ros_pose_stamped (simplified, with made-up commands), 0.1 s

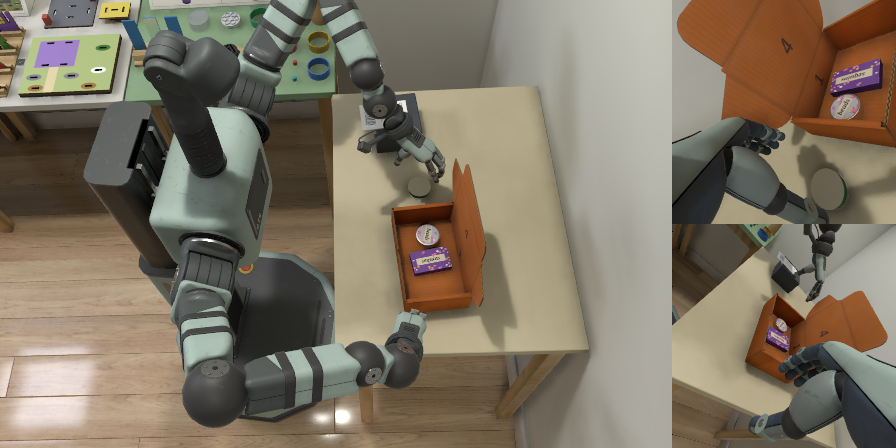R 435 -235 962, 1 1 -100, 18 98 1, 55, tips 13 6 105, 17 73 105, 4 74 106, -10 74 102. L 438 179 912, 1 -1 -100, -94 34 -2, 81, tips 13 9 104, 18 -88 105, 3 -87 106, -10 -88 103. Base. Camera 422 -620 2155, -11 46 -88, 99 12 -5
right_pose: {position: {x: 0.4352, y: -0.2347, z: 0.9620}, orientation: {x: 0.091, y: 0.996, z: 0.004, w: 0.005}}
right_gripper: {position: 0.0550}
right_thumb: {thumb_x: 0.0126, thumb_y: 0.0056, thumb_z: 0.1047}
right_index: {index_x: 0.0172, index_y: 0.0727, index_z: 0.1050}
right_middle: {middle_x: 0.0037, middle_y: 0.0735, middle_z: 0.1055}
right_ring: {ring_x: -0.0103, ring_y: 0.0739, ring_z: 0.1021}
left_pose: {position: {x: 0.4376, y: 0.1785, z: 0.9125}, orientation: {x: -0.574, y: 0.818, z: -0.007, w: 0.004}}
left_gripper: {position: 0.0806}
left_thumb: {thumb_x: 0.0128, thumb_y: 0.0087, thumb_z: 0.1036}
left_index: {index_x: 0.0178, index_y: -0.0877, index_z: 0.1047}
left_middle: {middle_x: 0.0030, middle_y: -0.0875, middle_z: 0.1057}
left_ring: {ring_x: -0.0104, ring_y: -0.0880, ring_z: 0.1026}
base: {forward: 0.0000, left: 0.0000, turn_left: 0.000}

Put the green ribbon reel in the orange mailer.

right_pose: {position: {x: 0.4355, y: -0.2351, z: 0.9617}, orientation: {x: 0.091, y: 0.996, z: 0.005, w: 0.004}}
right_gripper: {position: 0.0551}
right_thumb: {thumb_x: 0.0127, thumb_y: 0.0050, thumb_z: 0.1040}
right_index: {index_x: 0.0172, index_y: 0.0730, index_z: 0.1047}
right_middle: {middle_x: 0.0035, middle_y: 0.0740, middle_z: 0.1058}
right_ring: {ring_x: -0.0103, ring_y: 0.0742, ring_z: 0.1021}
left_pose: {position: {x: 0.4438, y: 0.1912, z: 0.8819}, orientation: {x: -0.573, y: 0.820, z: 0.000, w: 0.003}}
left_thumb: {thumb_x: 0.0128, thumb_y: 0.0091, thumb_z: 0.1035}
left_index: {index_x: 0.0177, index_y: -0.0874, index_z: 0.1049}
left_middle: {middle_x: 0.0031, middle_y: -0.0878, middle_z: 0.1056}
left_ring: {ring_x: -0.0103, ring_y: -0.0883, ring_z: 0.1025}
base: {forward: 0.0001, left: 0.0000, turn_left: 0.000}
